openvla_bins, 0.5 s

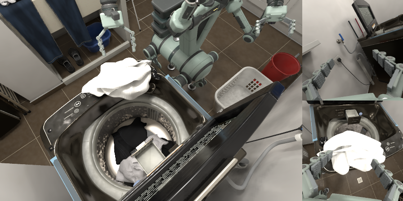R -138 -204 714, 13 89 43, -98 18 -9, 116. L 569 -305 759, -28 90 -32, -92 -16 37, 116. Camera 1632, 1 -40 -92

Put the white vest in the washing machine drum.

126 128 131 130 127 127 255 128 128 128 128 128 128 255
